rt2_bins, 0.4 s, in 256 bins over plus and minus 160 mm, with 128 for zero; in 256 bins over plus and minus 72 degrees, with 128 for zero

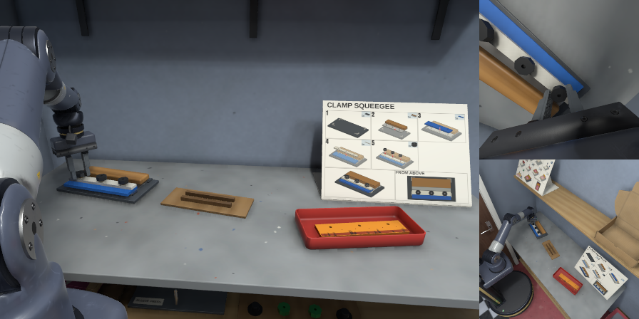R 647 259 52, 0 0 -100, -75 67 0, 29. Base. Camera -174 -291 458, 92 7 -38, 8 -100 1

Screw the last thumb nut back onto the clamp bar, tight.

0 128 128 128 128 128 37 199 128 128 128
